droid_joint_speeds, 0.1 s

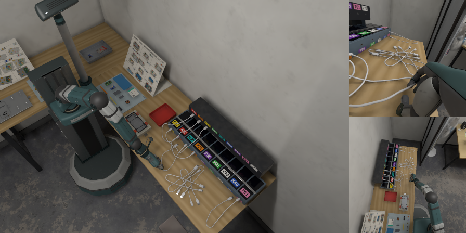R joints -20 60 95 -21 42, 657 258 25, 9 46 -88, 98 -20 0, 10, tips 18 30 106, 17 65 108, 6 43 74. Torso joints 711. Base. Camera 1367 -139 1703, -46 34 -82, 63 78 -3

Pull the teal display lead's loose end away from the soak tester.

[-0.25, -0.05, 0.15, -0.16, 0.16, 0.90, 0.000, 0.000, 0.000, 0.000, 0.000, 0.000, 0.011, -0.001, -0.001, 0.000, 0.000, 0.000, 0.00]
